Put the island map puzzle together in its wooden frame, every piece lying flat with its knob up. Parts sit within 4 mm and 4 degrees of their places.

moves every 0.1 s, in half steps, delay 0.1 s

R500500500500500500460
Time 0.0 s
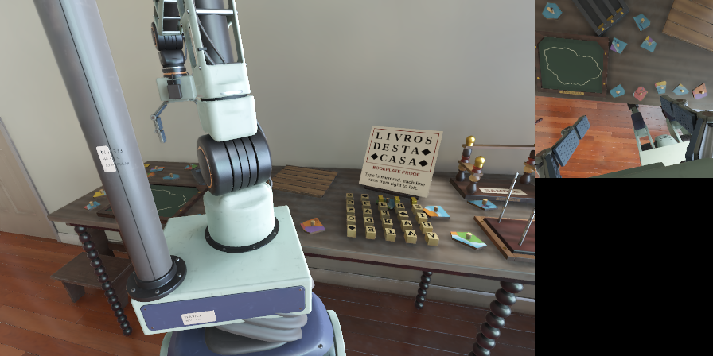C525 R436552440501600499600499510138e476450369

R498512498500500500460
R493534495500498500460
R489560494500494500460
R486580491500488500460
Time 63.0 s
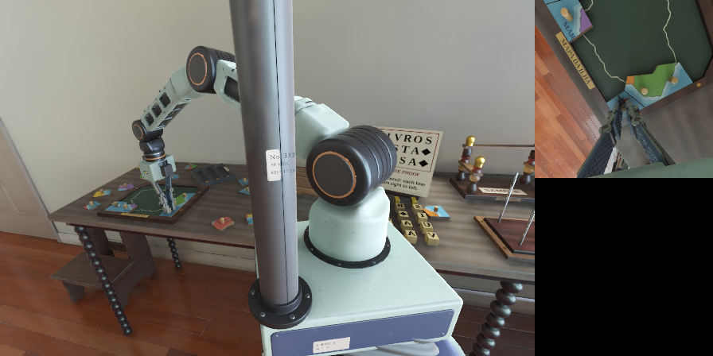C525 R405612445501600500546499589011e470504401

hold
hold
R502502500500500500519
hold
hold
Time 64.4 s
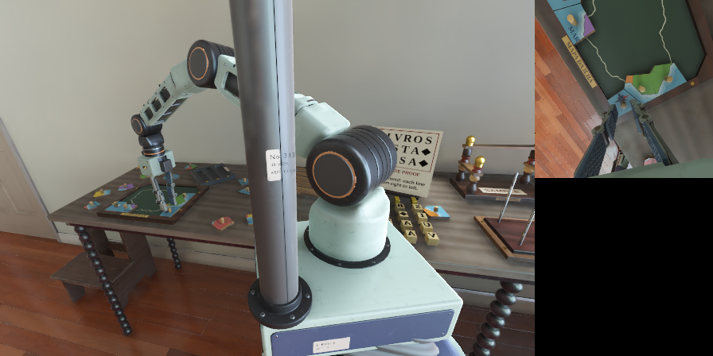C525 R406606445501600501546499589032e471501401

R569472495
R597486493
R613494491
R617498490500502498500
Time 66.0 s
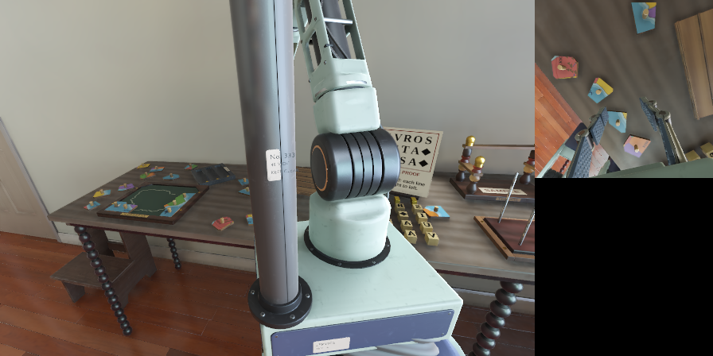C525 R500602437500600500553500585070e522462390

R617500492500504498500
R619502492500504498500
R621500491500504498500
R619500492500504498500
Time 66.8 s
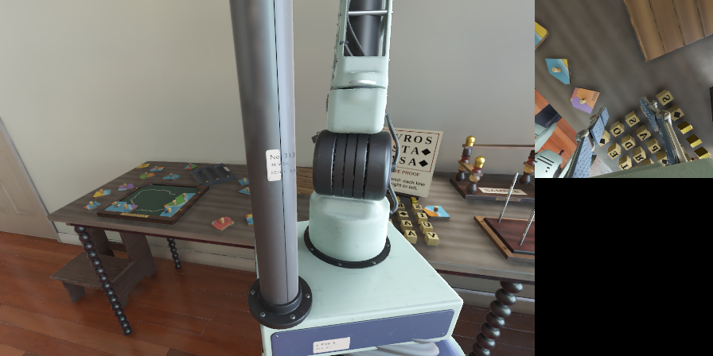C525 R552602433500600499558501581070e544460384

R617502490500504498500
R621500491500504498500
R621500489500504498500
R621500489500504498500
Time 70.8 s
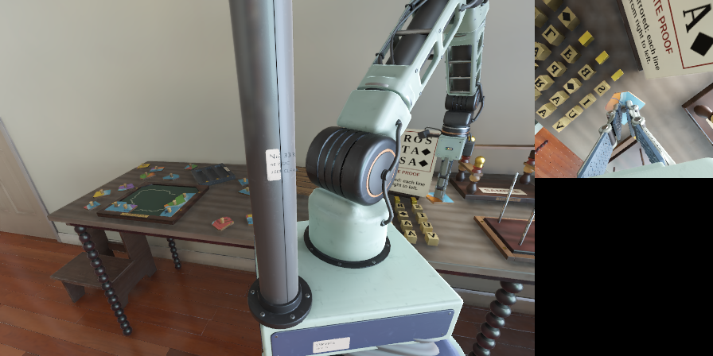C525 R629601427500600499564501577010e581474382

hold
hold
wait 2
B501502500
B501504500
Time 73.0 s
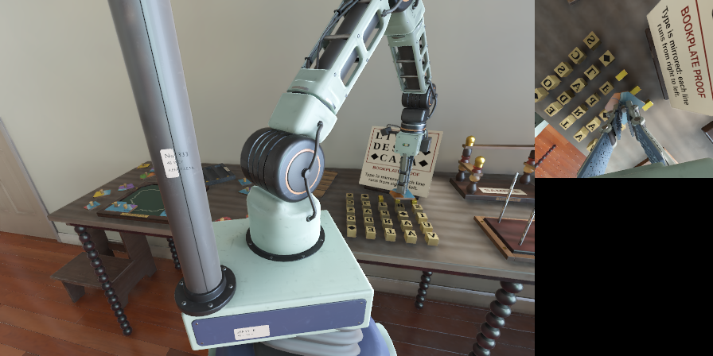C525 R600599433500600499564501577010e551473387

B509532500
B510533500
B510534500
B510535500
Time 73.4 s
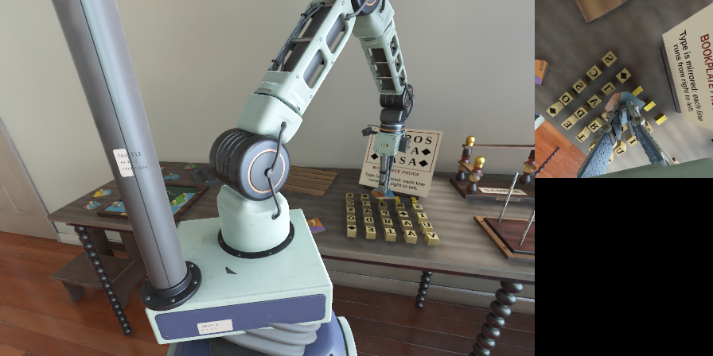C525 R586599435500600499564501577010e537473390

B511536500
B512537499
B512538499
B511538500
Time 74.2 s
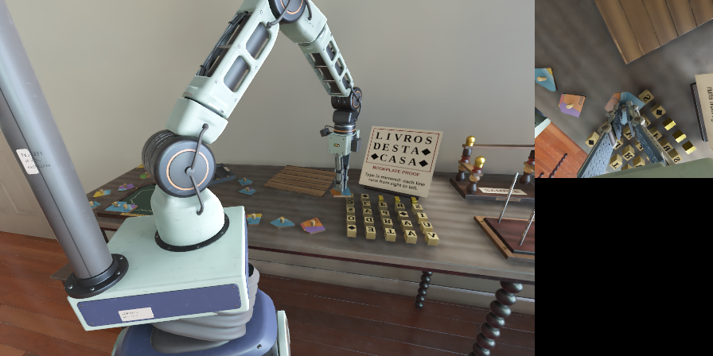C525 R553599442500600499564501577010e504473397

B512541500
B512540500
B512540500
B512541500
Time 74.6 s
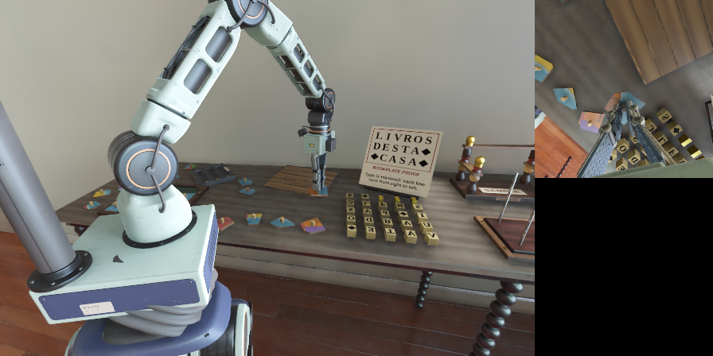C525 R535599446500600499564501577010e485473400

B512541500
B512541500
B513541500
B512539500
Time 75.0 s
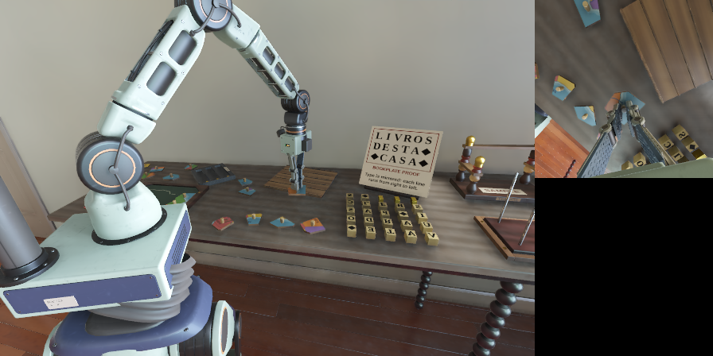C525 R517599449500600499564501577010e467473404

B512538500
B512539500
B511538500
B511537500
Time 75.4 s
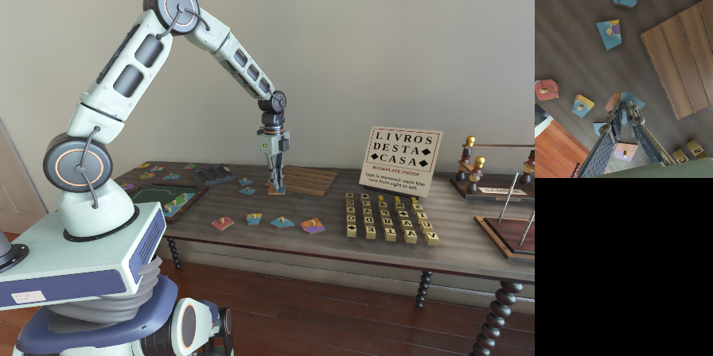C525 R499599453500600499564501577010e449473408

B511536500
B511536500
B510534500
B510533500
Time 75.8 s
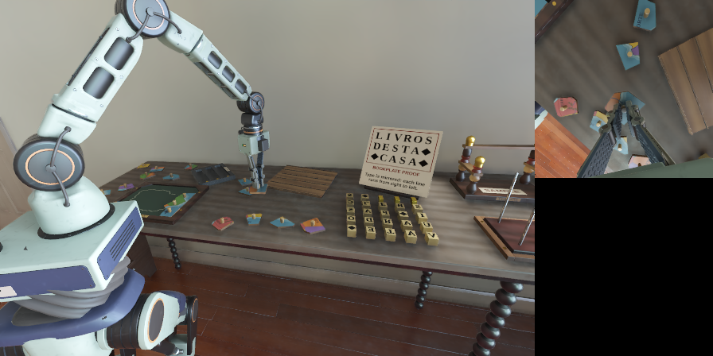C525 R482599456500600499564501577010e433473411

B510533500
B509532500
B509530500
B508528499
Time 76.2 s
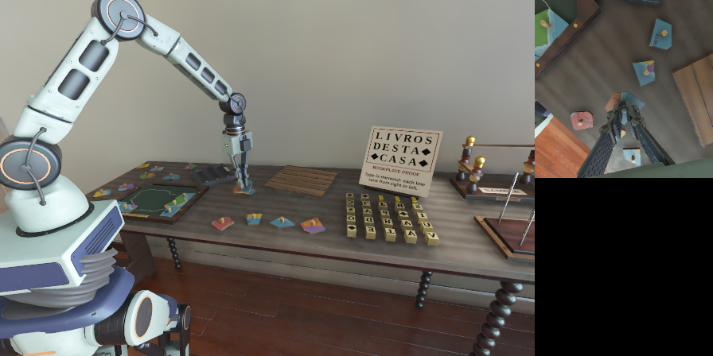C525 R468599459500600499564501577010e418473414

B508527499
B508526500
B507524500
B507523500
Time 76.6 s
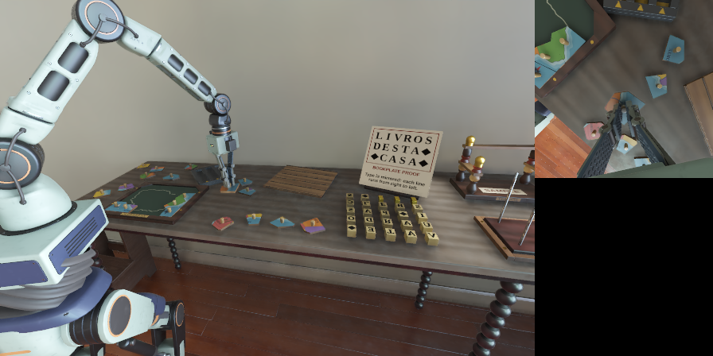C525 R454599462500600499564501576010e403473417

B507522500
B506520500
B505517500
B504516500
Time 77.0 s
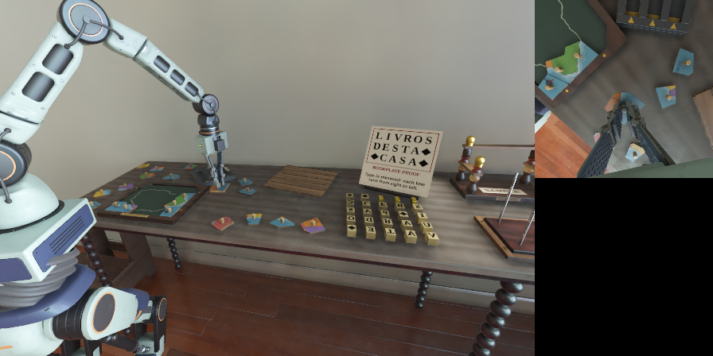C525 R446599464500600499564501576010e396473418

B504514500
B504512500
B503510500
B503509500
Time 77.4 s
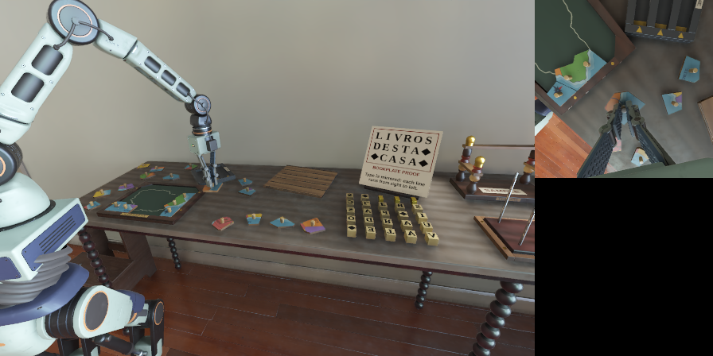C525 R440599465500600499564501576010e390473419

B502507500
B501505500
B501503500
hold
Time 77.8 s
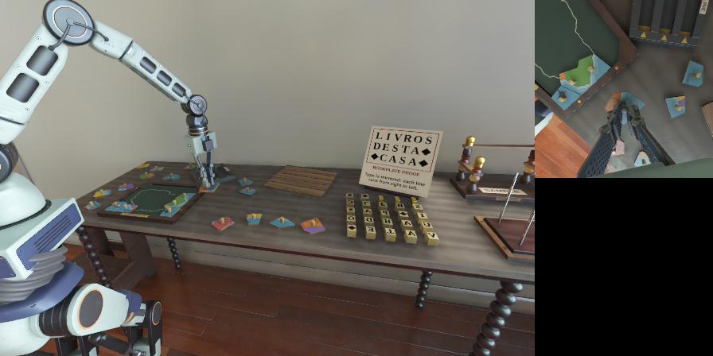C525 R436599465500600499564501576010e387473420

hold
hold
hold
R496500499500502500500
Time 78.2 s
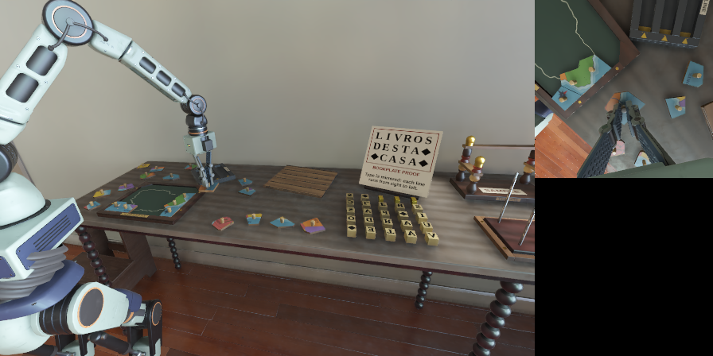C525 R436599465500600499564501576010e387473420

R477500491500510500500
R458500485500520500500
R449502483500534500500
R449502483500548500500
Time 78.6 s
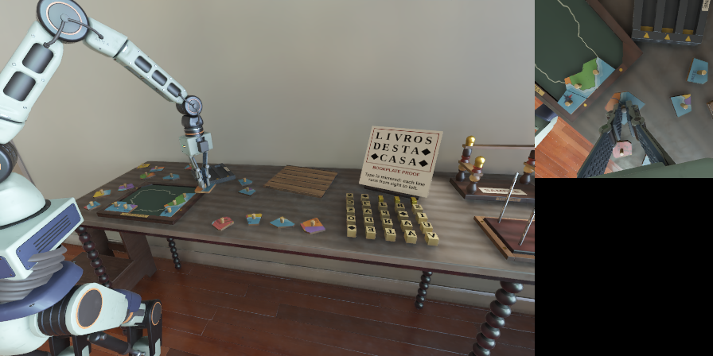C525 R432599464500600499570501571010e384471420

R453502482498554500500
R455500484498556502500
R458502485500556502500
R457502483500556500500
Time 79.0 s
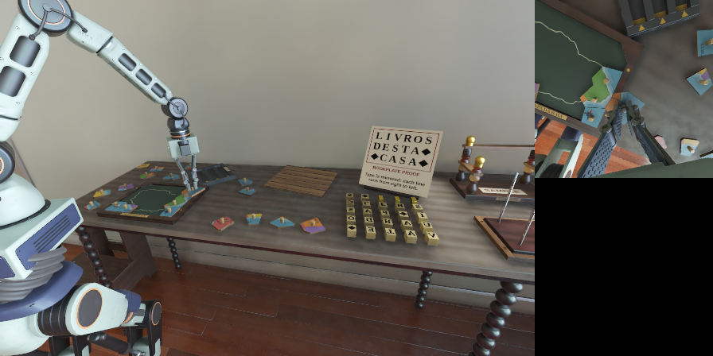C525 R421599460500600499592501540010e376467420

R455500484500556500500
R458500485500554500500
R458502485498554502500
R456502486498556502500
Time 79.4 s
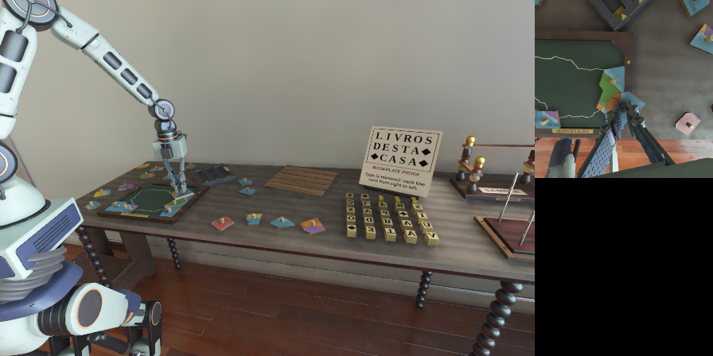C525 R412600456500600500600500498010e368463420

R455502484498556500500
R457500483500556500500
R455502484500556500500
R453504484500554500500
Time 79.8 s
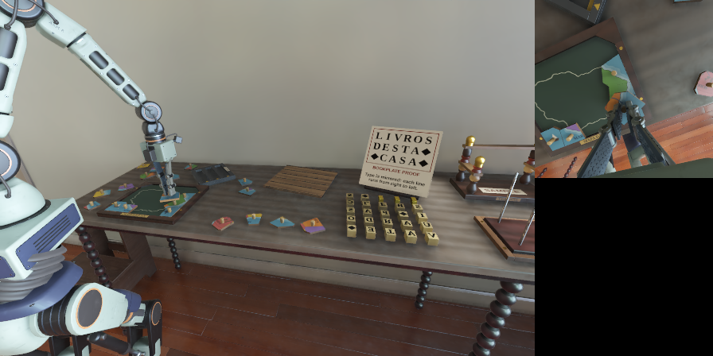C525 R402600453500600499590500457010e362460419

R449510483498546500500
R447516481498536500500
R462524486500520500500
R482530492
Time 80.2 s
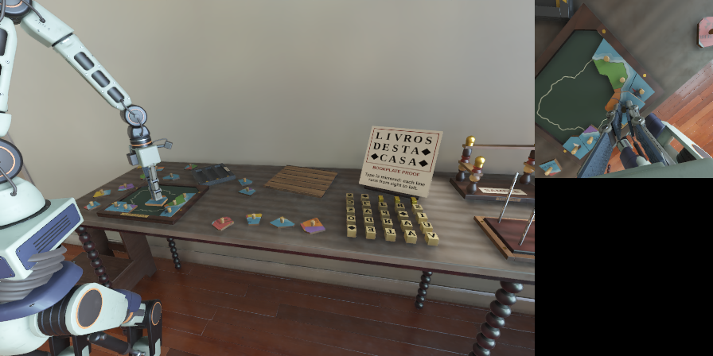C525 R391602449500600499570499429010e355459419

R493526495
R498514498
hold
R500502500
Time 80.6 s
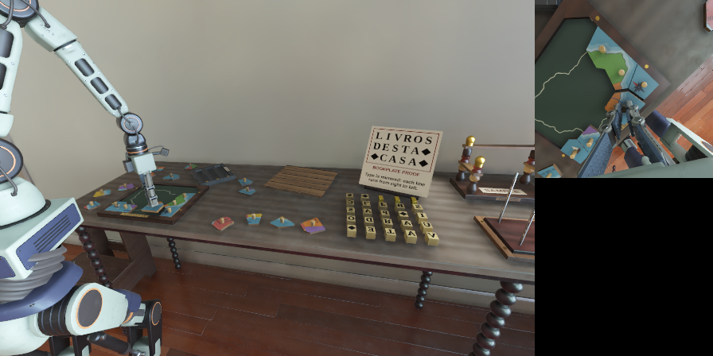C525 R389607448500600499568499427010e357460422

hold
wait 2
R500502502
R501506504
R501510504
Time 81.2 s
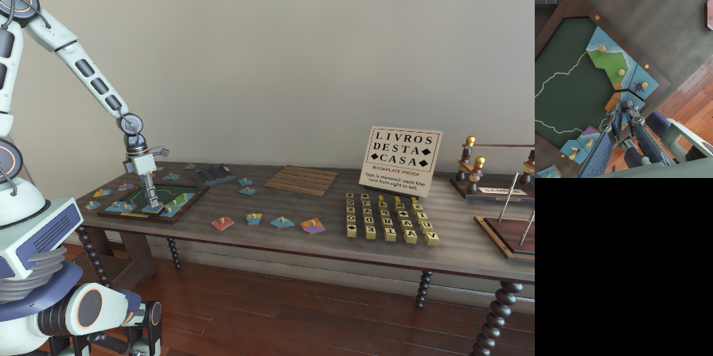C525 R389608448500600499568499427010e357460422

R500512502
R500512500
R502510500
R502508498
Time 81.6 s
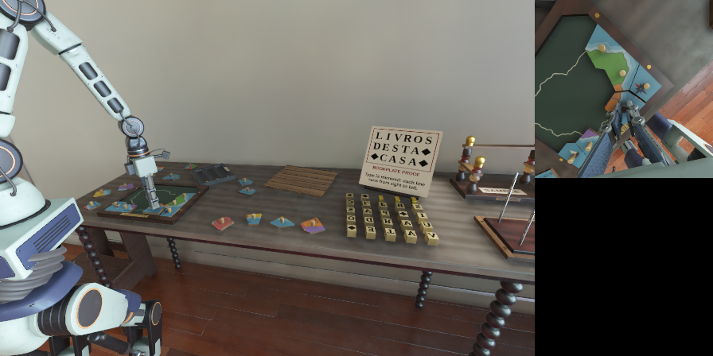C525 R389610449500600499568499427010e358462424

R502508498
R502508498
hold
hold
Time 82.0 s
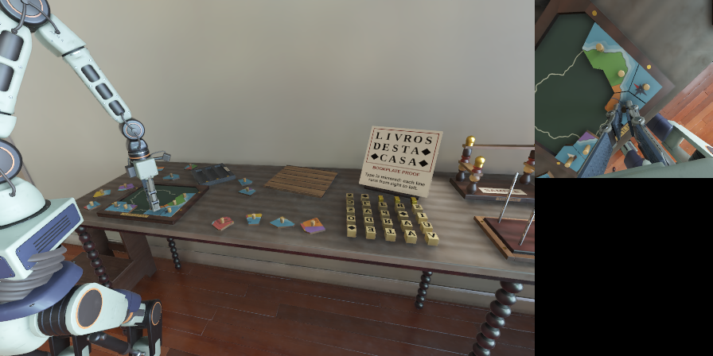C525 R389612448500600499568499427011e360463425

R500502500500500500519
hold
hold
hold
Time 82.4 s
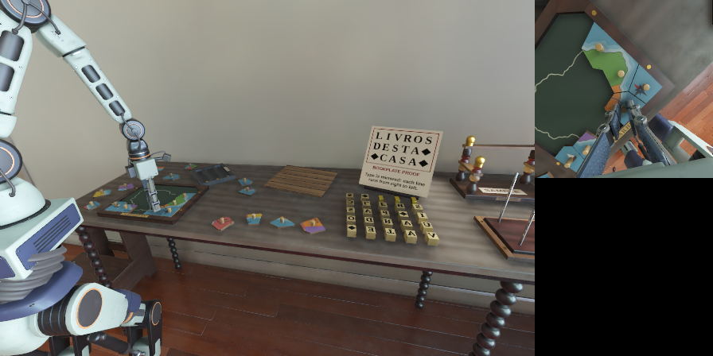C525 R389612448500600499568499427022e360463425

hold
hold
R500478500
R504456499500500500540
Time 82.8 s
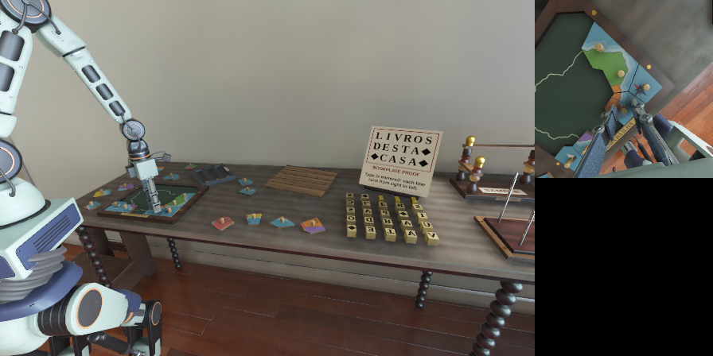C525 R389610448500600499568499427030e359462424

R516452496
R537460492500504500500
R568474484500514500500
R596488478500526500500
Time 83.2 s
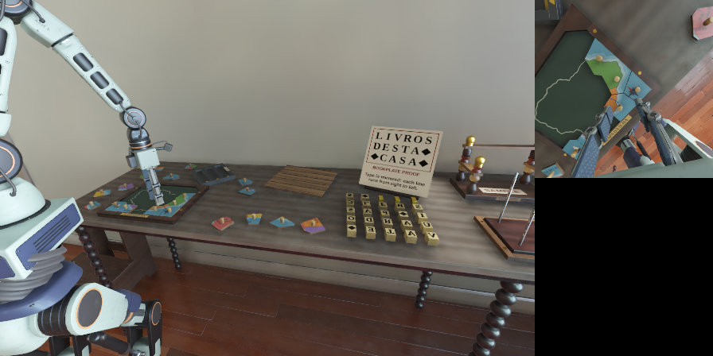C525 R395602447500600499566500425056e356459419

R610498477498540500500
R614500476500552500500
R613500474500558498500
R613500472500558498500
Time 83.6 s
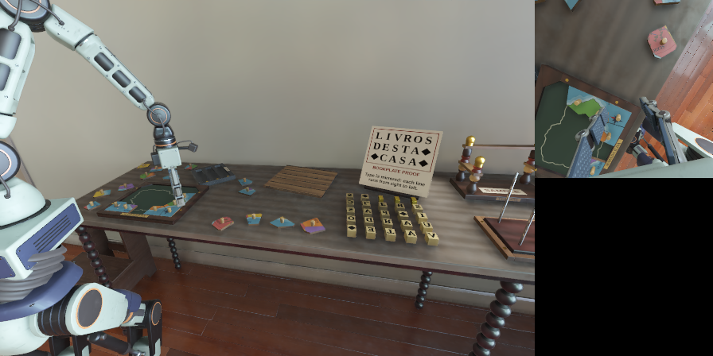C525 R418601442499600499539500408070e366463421

R609502475500558498500
R607502476500558498500
R609500475502560498500
R611500475502560498500
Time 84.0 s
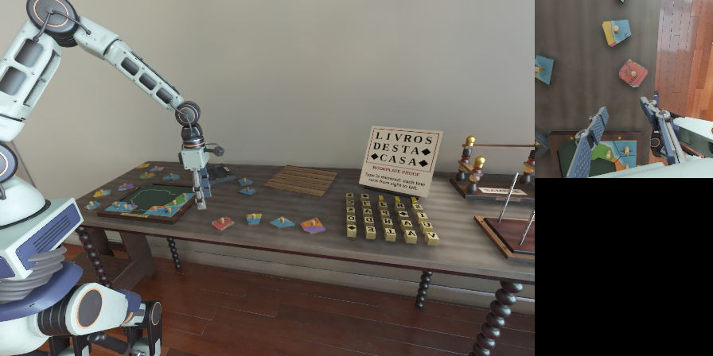C525 R442601436499600499495499400070e378471426

R608502477500558498500
R608502477500558498500
R607500476500558498500
R611500475502560498500
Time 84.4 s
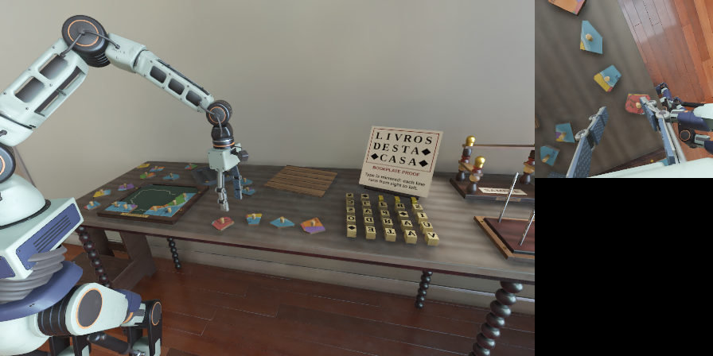C525 R466601431499600499452498412070e391483429

R610502477502554498500
R611500475502552498500
R601500477502538498500
R588500482502524498500
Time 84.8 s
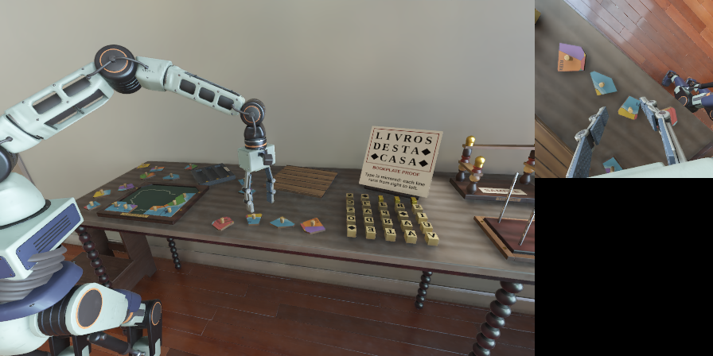C525 R490601426498600499421498438070e406500426

R573500485502512498500
R551500490502504498500
R528498496
hold
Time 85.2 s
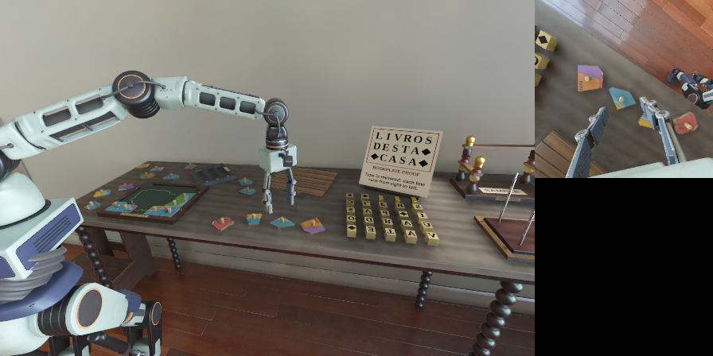C525 R503601423499600499416498445070e417515418

hold
hold
R504520501500500500460
R506538501
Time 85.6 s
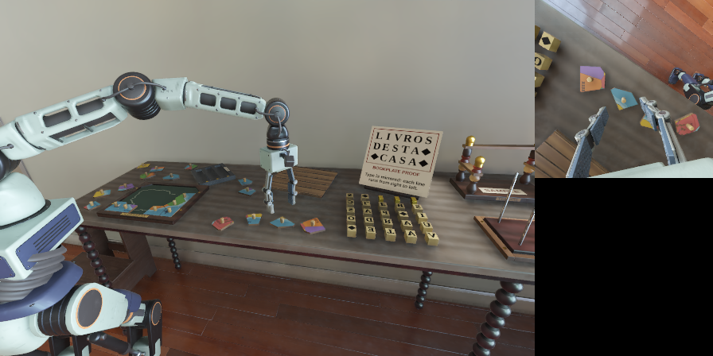C525 R504601423499600499417499445070e418516417

R506550499
R504544499
R502536500500500498500
R500526500
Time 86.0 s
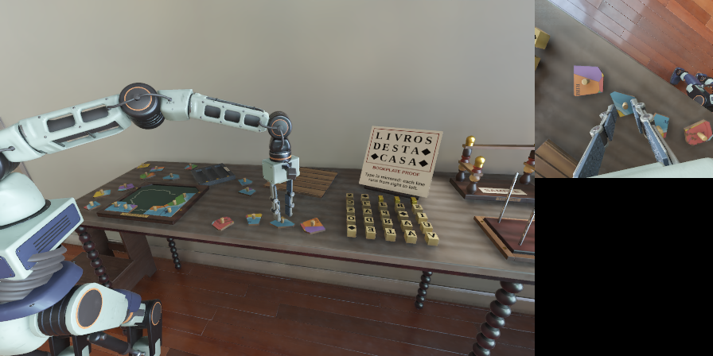C525 R505611423499600499417499445029e420522416

R500516500
R500508500500500500477
hold
R500500500
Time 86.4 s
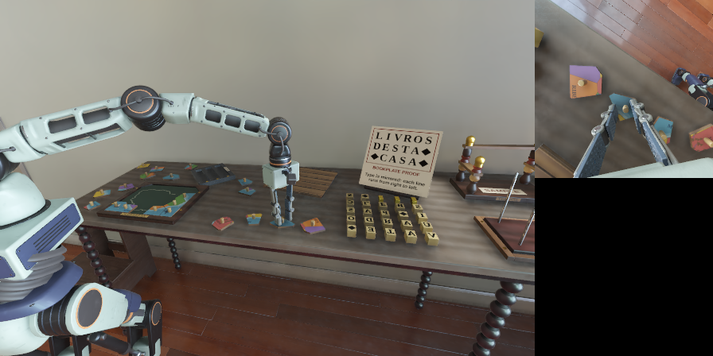C525 R505614423500600499417499445027e420523417

hold
hold
hold
R500496500
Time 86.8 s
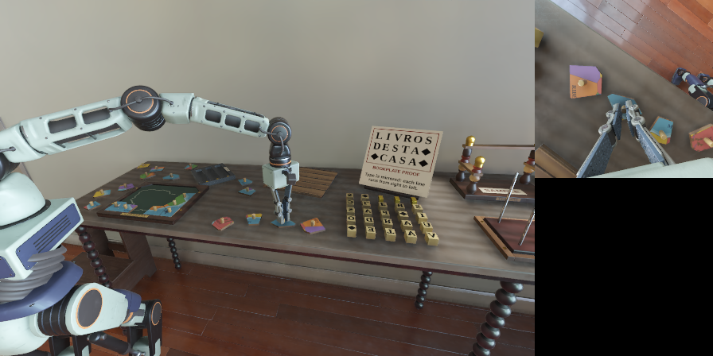C525 R505614423500600499417499445011e420523417

R500472500
R495448503
R478440511500496500500
R458448522500492500500
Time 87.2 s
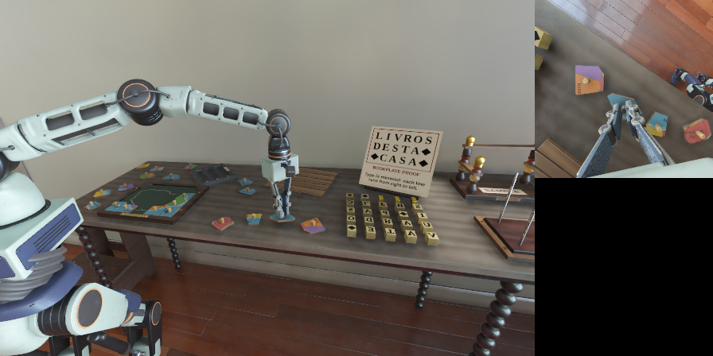C525 R504607423500600499417500445011e419520417

R433466538498480500500
R411484551498466500500e433422558
R403496553498452500500
R412500547498444502500
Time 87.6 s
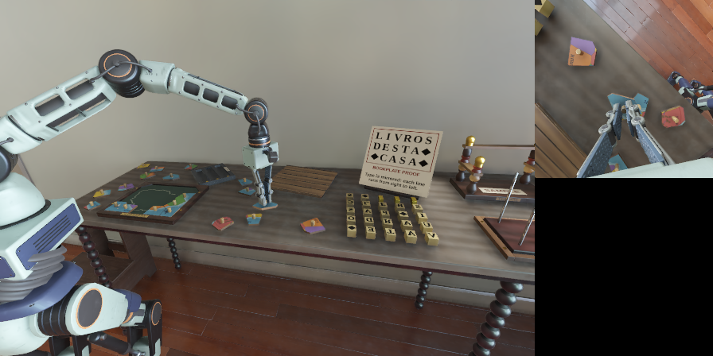C525 R488601432501600500429500429011e407502427

R423500540498440502500
R427500539500438502500
R431500538500440502500
R433500538500438502500
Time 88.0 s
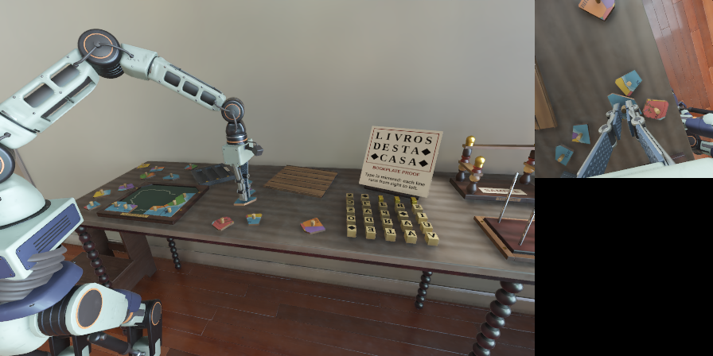C525 R471601441501600500467500406011e396490431

R433500538498438500500
R433500538498440500500
R432500536500440500500
R432500536500440502500
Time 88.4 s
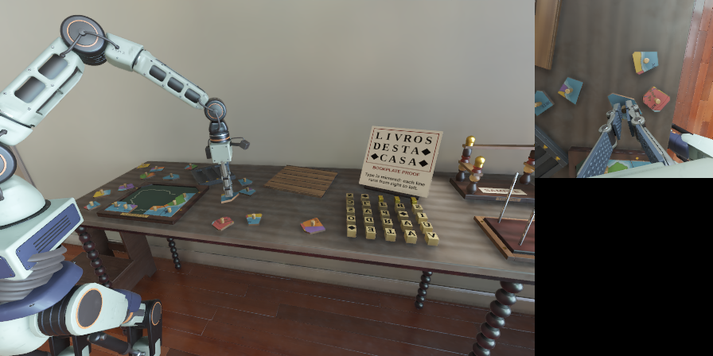C525 R455601450501600499519499402011e385480431

R432498536500440502500
R433500538500440500500
R433500538500440500500
R431500538498440502500
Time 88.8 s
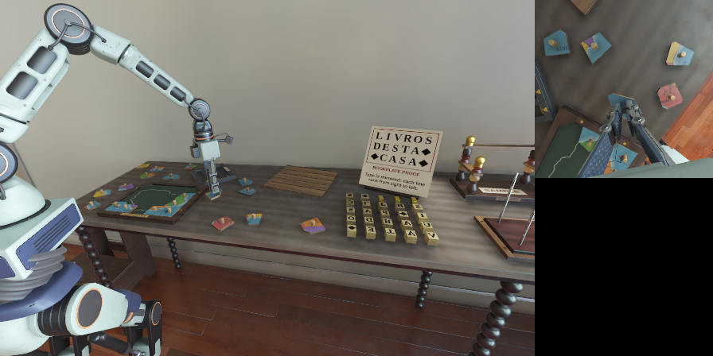C525 R441601457501600500557500418011e380475430

R432500536498440502500
R432500536500440500500
R432500536500440500500
R434498536500442502500
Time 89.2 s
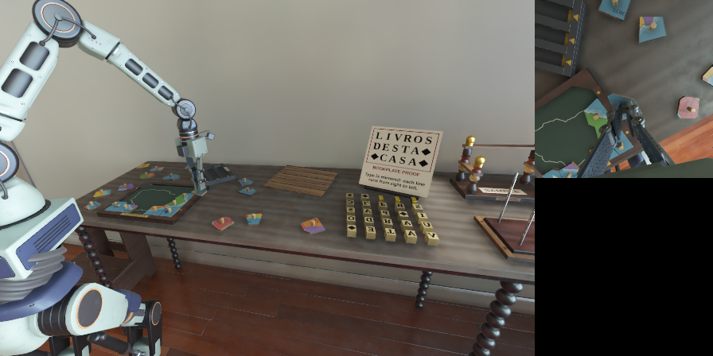C525 R427601465501600500587499452011e375471429

R433500538500440502500
R433500538500438500500
R432500536500440500500
R431500538500440502500
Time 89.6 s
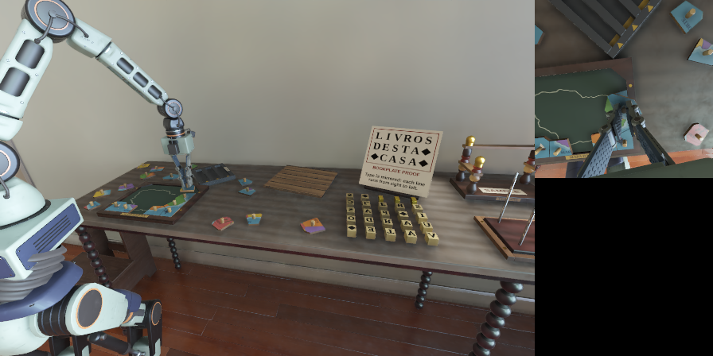C525 R410601474500600500600500502011e369468429

R433500538500440502500
R433500538500440500500
R432500536500440500500
R430500536500440500500
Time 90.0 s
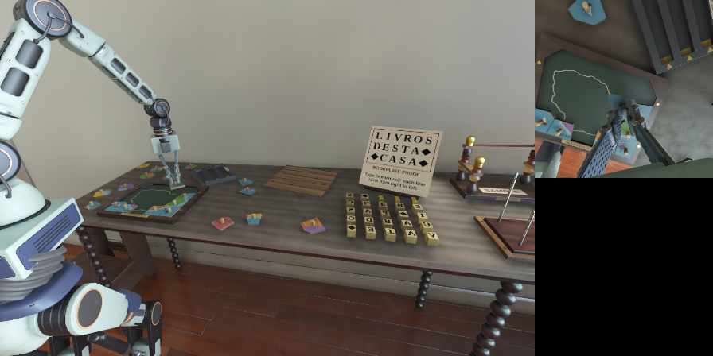C525 R396601482500600499589500546011e365468430

R427500539500440500500
R418500543500440500500
R409500550500446500500
R403500553500454500500
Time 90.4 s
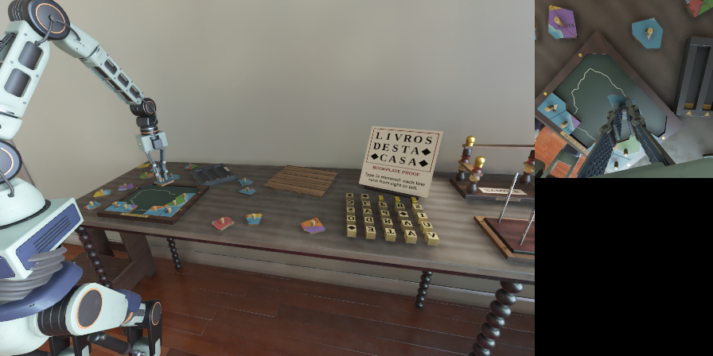C525 R381601490500600499565500576011e362468433

R409504550500468500500
R426512537500484502500
R450524526
R473530514500498502500
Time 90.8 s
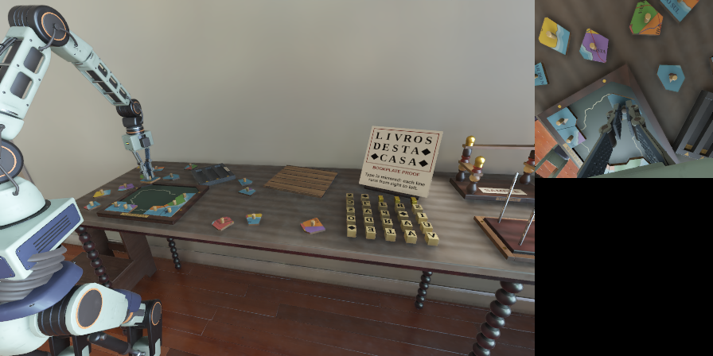C525 R362604500500600499547501588011e356472440

R491524506
R498512502
R500506500
hold
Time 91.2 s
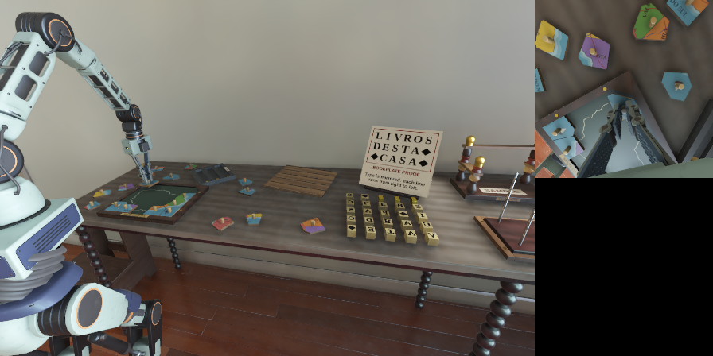C525 R361608501500600499547501588011e356474442

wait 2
R500502500
R496506499500502500500
R496508499
R498510500
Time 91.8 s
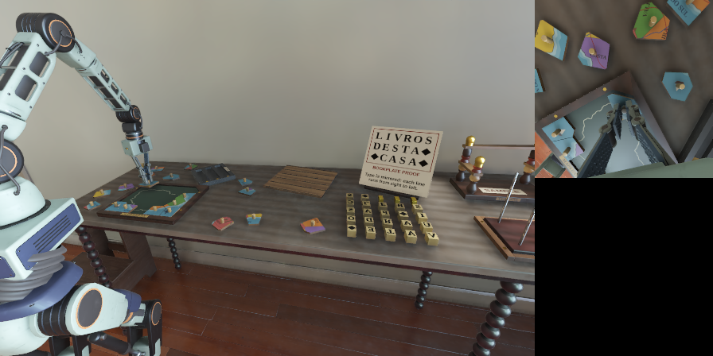C525 R361608501500600499547501588011e356474443

R498510500
R498510502
R498508502
R500508502
